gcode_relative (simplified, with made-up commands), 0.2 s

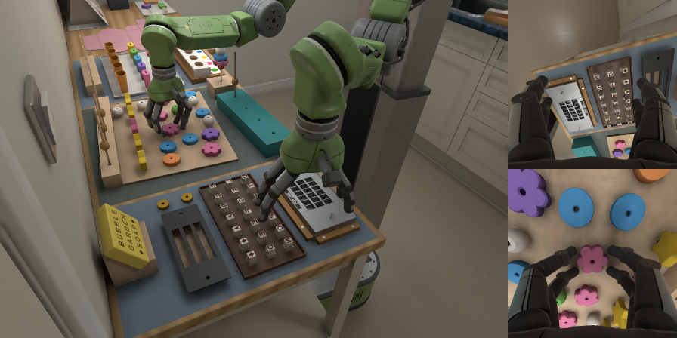R 508 -78 29, 4 2 -100, 93 37 4, 44, tips 18 -30 147, 18 30 147, -18 30 147, -18 -30 147. L 347 424 148, 0 0 -100, 98 -18 0, 126, tips 18 74 147, 18 -74 147, -18 -74 147, -18 74 147. Base. Camera 581 799 576, -27 -72 -64, -94 34 2

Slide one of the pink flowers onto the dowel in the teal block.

T1 G91 G1 X0.2 Y0.7 Z-3.4 A0.0 B0.0 C0.0 S44.0
